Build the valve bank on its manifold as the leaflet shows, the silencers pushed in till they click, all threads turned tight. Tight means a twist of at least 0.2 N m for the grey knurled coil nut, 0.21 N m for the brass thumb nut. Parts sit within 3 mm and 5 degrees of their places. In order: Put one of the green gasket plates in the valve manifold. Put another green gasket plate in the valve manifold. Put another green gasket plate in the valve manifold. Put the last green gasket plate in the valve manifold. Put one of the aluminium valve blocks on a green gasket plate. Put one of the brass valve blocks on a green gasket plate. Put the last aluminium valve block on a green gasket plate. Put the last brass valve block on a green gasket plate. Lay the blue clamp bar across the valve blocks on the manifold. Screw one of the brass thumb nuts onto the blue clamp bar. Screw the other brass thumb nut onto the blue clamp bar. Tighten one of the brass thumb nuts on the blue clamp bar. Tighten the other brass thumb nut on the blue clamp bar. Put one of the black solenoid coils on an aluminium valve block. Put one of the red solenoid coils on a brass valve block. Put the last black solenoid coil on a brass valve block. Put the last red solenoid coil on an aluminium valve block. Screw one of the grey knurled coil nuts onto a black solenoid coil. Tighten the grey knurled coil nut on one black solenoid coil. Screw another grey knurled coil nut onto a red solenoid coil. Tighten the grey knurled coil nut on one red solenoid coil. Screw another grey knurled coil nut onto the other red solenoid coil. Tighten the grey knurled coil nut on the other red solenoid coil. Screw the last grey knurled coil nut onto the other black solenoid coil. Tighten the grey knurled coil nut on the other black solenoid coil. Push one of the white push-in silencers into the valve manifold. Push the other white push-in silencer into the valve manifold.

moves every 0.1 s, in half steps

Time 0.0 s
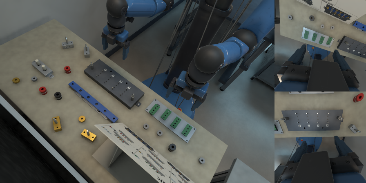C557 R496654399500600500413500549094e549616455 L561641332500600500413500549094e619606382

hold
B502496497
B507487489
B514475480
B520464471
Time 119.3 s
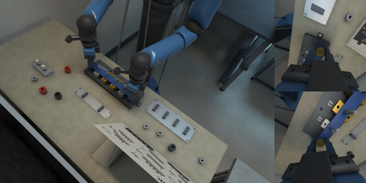C557 R467679402500600500524500403035e486613479 L520679358500600500464500407035e580617411

R500500500500400500500 L500498500500398500500
R500500500500484500500 L500498500500482500500
R500500500500570500500 L500500500500570500500
R500500500500610500500 L500500500498610500500
R500500500500618500500 L500500500498618500500
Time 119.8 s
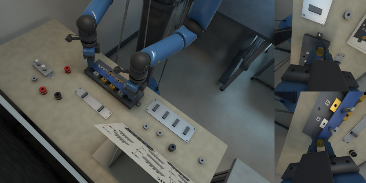C557 R467679402500600500495500400029e486613479 L520679358500600500439500421029e580617411

R500500502500618500500 L500500500500618500500
R500500502500618500500 L500500500500618500500
R500500502500618500500 L500500500500618500500
R500500502500618500500 L502500500500618500500
R500500502500618500500 L502500500500618500500
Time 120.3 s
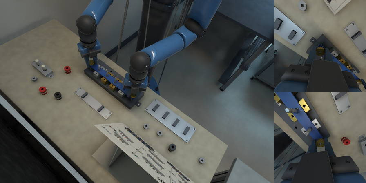C557 R467679402500600500408500462029e486613479 L520679358500600500402500521029e580617411

R500500502500616500500 L502500500500618500500
R500500502500618500500 L502500500500618500500
R500500502500618500500 L502500500500616500500
R500500502500618500500 L502500500500616500500
R500500502500618500500 L502500500500618500500
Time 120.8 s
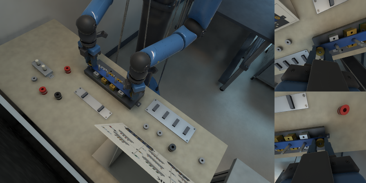C557 R467679402500600500425500567029e486613479 L520679358500600500477500597029e580617411

R502500502500618500500 L502500500500618500500
R502500502500618500500 L502500500500618500500
R502500502500618500500 L502500500500618500500
R502500502500618500500 L502500500500620500500
R502500500500618500500 L500500500500620500500
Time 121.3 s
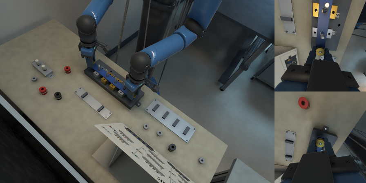C557 R467679402500600500516500599029e486613479 L520679358500600500569500572029e580617411

R500500500500620500500 L500500500500620500500
R500500502500620500500 L500500502500620500500
R500500502500620500500 L500500502500622500500
R500500502500620500500 L502500502500620500500
R500500502500612500500 L502500500500612500500
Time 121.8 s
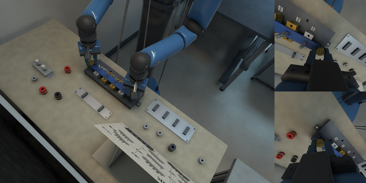C557 R467679402500600500596500529030e486613479 L520679358500600500595500469029e580617411

R502500500500570500500 L502500500500570500500
R500500498500526500500 L502500500500526500500
R500500500500506500500
hold
R500500500500502500510 L500500498500502500510
R500498500
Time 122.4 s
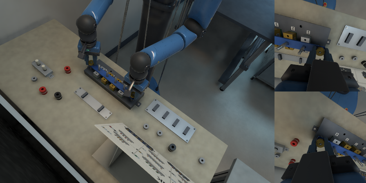C557 R467679402500600500600500498029e486613479 L520679358500600500581500441029e580617411

hold
hold
L500498500
hold
hold
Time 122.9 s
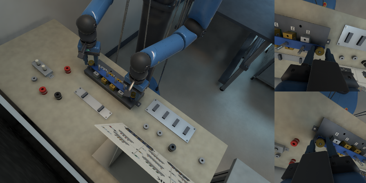C557 R467679402500600500600500497039e486613479 L520679358500600500580500441039e580617411

hold
R500478498500498500500 L500478500500498500500
R496458498500494500504 L502458496500494500504
R487458491500480500500 L511456485500480500500
R474466482500464500500 L522466474500462500500
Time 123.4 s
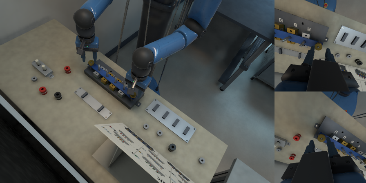C557 R465672401500600500600500505043e486613478 L522672357500600500585500447039e580617411

R456484470500442500500 L532484461500442500500
R443500461500426500500 L541500447500426500500
R439508459502420500500 L545506442500418500500
R439508459500416502500 L545508444500416498500
R439508459500416502500 L545508444500418498500
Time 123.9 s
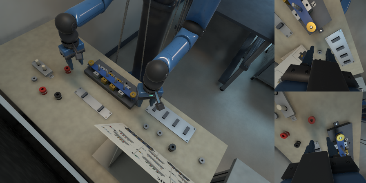C557 R449672390500600500569500572043e484616463 L534671342500600501598500521043e578617409

R439508461500416502500 L545508444498418500500
R439508461500416500500 L547508446498416500500
R439508461500418500500 L545508444500416498500
R439508459500418502500 L545506444500418498500
R439510459500416502500 L545506444500418500500
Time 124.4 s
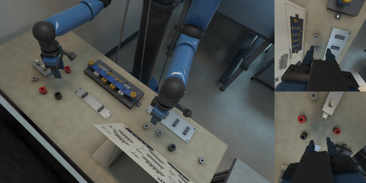C557 R434674379500600500505500600043e476617447 L545673328500600500560500580043e575617402

R439508459500416500500 L545508444500418500500
R441508461500418500500 L545508444500418498500
R443510463500420500500 L547506444498416498500
R447516465498426502500 L547506444498416500500
R458528472498444502500 L543510446500420500500
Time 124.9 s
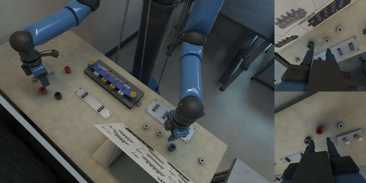C557 R417679368500600500431500572043e465613433 L559676311499600500476500597043e574615391

R474538482500464500500 L541514449500426500500
R487536491500482500500 L531528463500444498500
R496528498500494502500 L520538476500464498500
R502514502 L511536489498482500500
R502504502 L504528498498494500500
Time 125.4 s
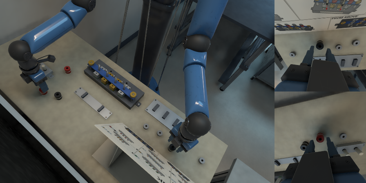C557 R414686366500600500422500563043e461611429 L566685303500600500441500581043e575613381

L500514502
L498504500
hold
hold
L500498500
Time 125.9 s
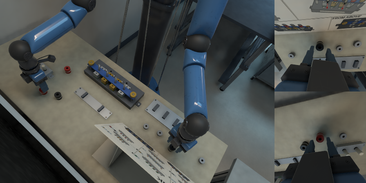C557 R414686366500600500422500563043e461611429 L566686303500600500441500581043e575613381

hold
hold
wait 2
L498506496
L499514494
L498524496
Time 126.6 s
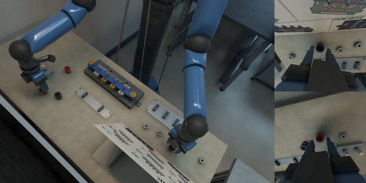C557 R414686366500600500422500563043e461611429 L565687302500600500441500581043e574612380

L500532500
L500530502
L500522500
L500512500
hold
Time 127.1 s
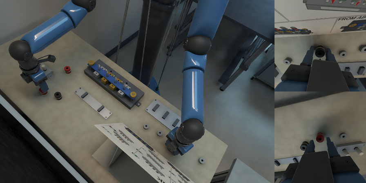C557 R414686366500600500422500563043e461611429 L565694302500600500441500581043e574611378

hold
L500498500500500500476
hold
L500500500
hold
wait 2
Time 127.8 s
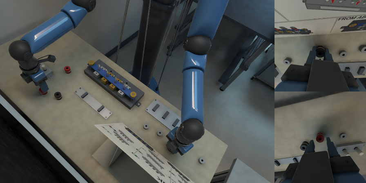C557 R414686366500600500422500563043e461611429 L565694302500600500441500581029e574612378

L500500500
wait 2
L500478500
L498454504
L484438521500498500500
L466434539500496500500
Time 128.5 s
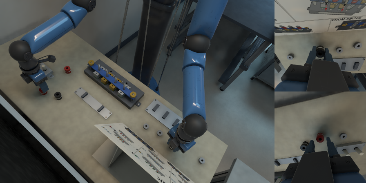C557 R414686366500600500422500563043e461611429 L564686304500600500441500581029e574613382

R500498502 L453442558500494500500
L442456569502492500500
L439464573502492500500
L437464573502492500500
L437466573502492502500
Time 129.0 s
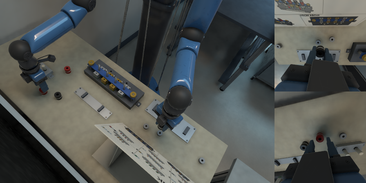C557 R414686366500600500422500563043e461611429 L548673322501600500435501576029e574616398

L439466573502492502500
L439464575500490500500
L437464575500490500500
L437464575502492502500
L437464573502492502500
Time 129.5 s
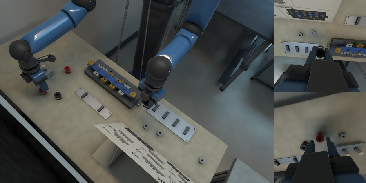C557 R414686366500600500422500563043e461611429 L531663342500600499429501571029e576617407

L437464573502492500500
L437464573502492500500
L437466573502492500500
L442470569502492500500
L451494558502494500500
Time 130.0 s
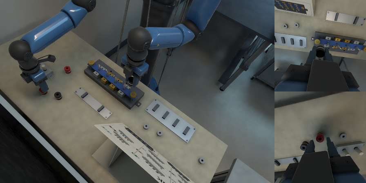C557 R414686366500600500422500563043e461611429 L515653361501600499424501565029e576617407

L464518541502494502500
L480528522
L493528507
L500516502
hold
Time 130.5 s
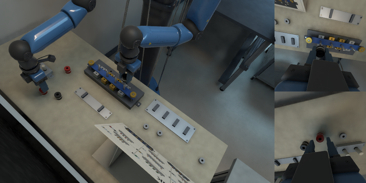C557 R414686366500600500422500563043e461611429 L510659367500600500422500563029e576617408

L500500500
hold
hold
hold
L500510502
L500518502
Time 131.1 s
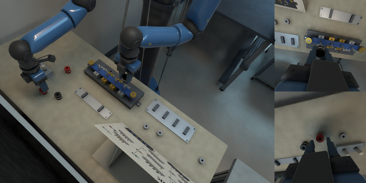C557 R414686366500600500422500563043e461611429 L510659367500600500422500563029e576617408

L500518502
L500516502
L500524502
L500532502
L500534500
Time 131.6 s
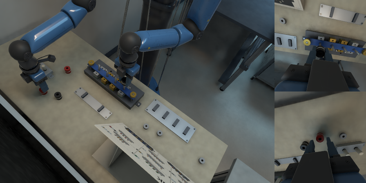C557 R414686366500600500422500563043e461611429 L509667367500600500422500563029e577617409

L502532500
L502534500
L500538500
L500534500
L500522500
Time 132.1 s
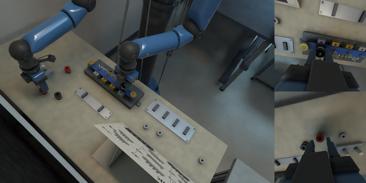C557 R414686366500600500422500563043e461611429 L510677367500600500422500563029e578617409

L500510502
hold
L500502500
hold
L500502500500500500510
R498506496
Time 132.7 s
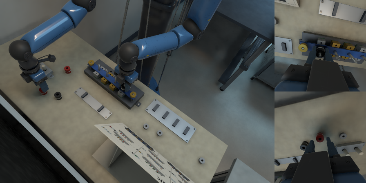C557 R414686366500600500422500563043e461611429 L509678367500600500422500563029e578617409

R497512494 L500500500
R496522496
R498530498
R500530500
R500524500
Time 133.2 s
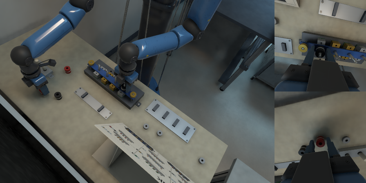C557 R414692365500600500422500563043e459610426 L509678367500600500422500563039e578617409

hold
R500502500
hold
R500500500500500500476
R500500500
hold
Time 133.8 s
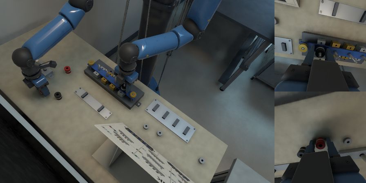C557 R414694365500600500422500563043e459610426 L509678367500600500422500563039e578617409

hold
hold
hold
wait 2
R500478500 L500476500
R506454501 L502450498
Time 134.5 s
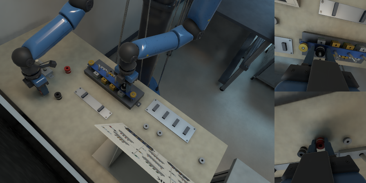C557 R414694365500600500422500563029e459610426 L510678367500600500422500563039e578617409

R528438504 L517430485
R551434509 L537428471
R573444510 L556458453
R589456510 L574494436
R597462511 L583512429500500498500
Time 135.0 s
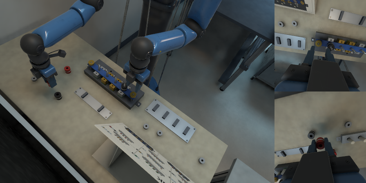C557 R426678367499600500422500563029e469615436 L519663359499600500422499563039e580617411

R597464511 L583518429
R595466512 L583520429
R595466512 L581520429
R595464512 L581518429
R597464513 L583518427
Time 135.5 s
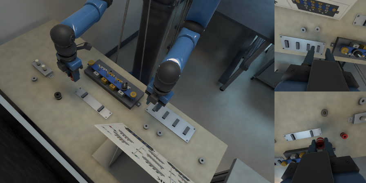C557 R455667370499600500422500563029e478617447 L543668338499600501422499563039e578617409

R597464511 L583518427
R595464510 L583520429
R595464510 L583518427
R597466513 L583518427
R595466512 L583518429
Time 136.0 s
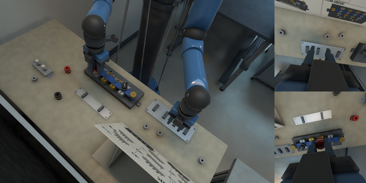C557 R479658373499600500422499563029e480617452 L564673320499600501422499563039e576616397

R591470510 L583518429
R576492507 L583518427
R556518505 L583518429
R530530503500500498500 L581518429
R510528501 L576522430
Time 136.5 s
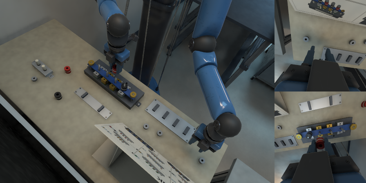C557 R498656376499600500422499563029e480617451 L586678301499600501422499563039e581612378

R502516502 L561534447
L541544465
L522542482
R500498500 L509532493
L502518500
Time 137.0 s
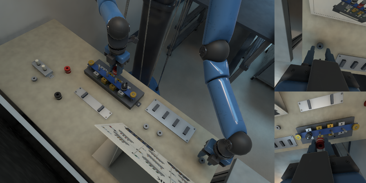C557 R499659376500600500422500563029e480617452 L598688290500600501422499563039e585606365

hold
hold
hold
hold
R500510498
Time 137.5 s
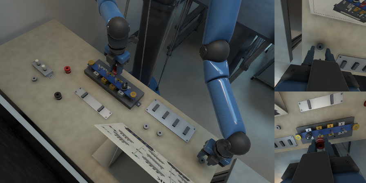C557 R499659376500600500422500563029e480617452 L598689291500600500422500563039e585606365

R498520498
R498520498
R500516500
R500522500 L500500500
R500532500
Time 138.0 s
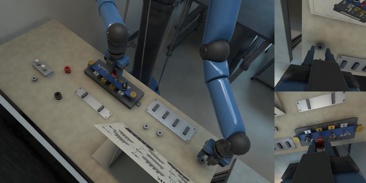C557 R499666375500600500422500563029e480617452 L598689291500600500422500563039e585606365

R500534500
R500532500
R500534502
R500538502
R500534500
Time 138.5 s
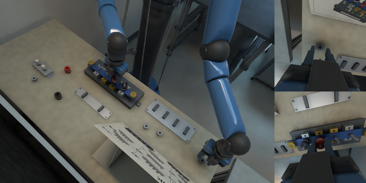C557 R499676376500600500422500563029e480617453 L598689290500600500422500563039e585606365

R500524500
R500510500
R500502500
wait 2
R500500500500500500510
R500500500500500500509
hold
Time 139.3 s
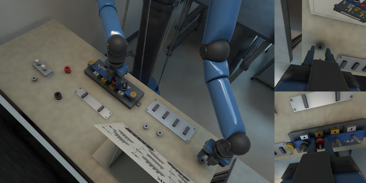C557 R499678375500600500422500563031e480617453 L598689290500600500422500563039e585606365

hold
hold
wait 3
R500476502
R496452500500500500505
R474444494
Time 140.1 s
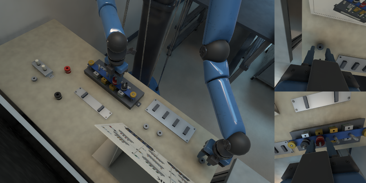C557 R499674375500600500422500563038e480617453 L598689290500600500422500563039e585606365

R449450489
R423476483
R408506478
R400518477
R400520477
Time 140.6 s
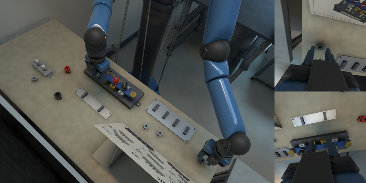C557 R480668371501600500422500563043e480617450 L598689291500600500422500563039e586606365

R400520477
R400518477
R400518477
R398520477
R400520477
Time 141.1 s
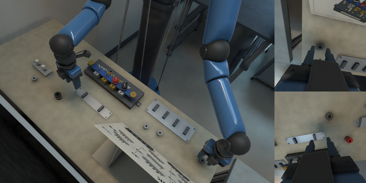C557 R450674364501600500422501563043e475616440 L598689291500600500422500563039e585606365

R406524478
R427536484
R453546490
R478542494
R494530497
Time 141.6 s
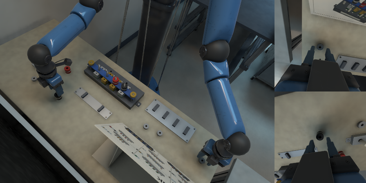C557 R433684360501600500422500563043e468613430 L598689290500600500422500563039e585606365

R500516500
hold
hold
hold
hold
R498504496
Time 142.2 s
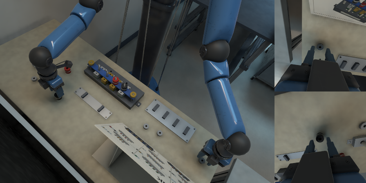C557 R433686360500600500422500563043e468613430 L598689290500600500422500563039e585606365

R497512494
R498524496
R498532498
R500530500
R500522500
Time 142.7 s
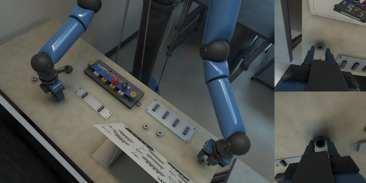C557 R432693359500600500422500563043e467612428 L598689290500600500422500563039e585606365

R500512500
hold
hold
R500498500500500500476
R500500500
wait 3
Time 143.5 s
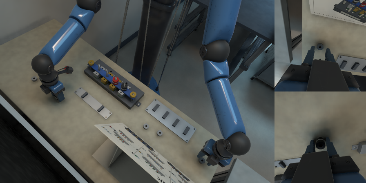C557 R432694359500600500422500563032e466612427 L598689290500600500422500563039e585606365

hold
hold
hold
R500478500
R504454502
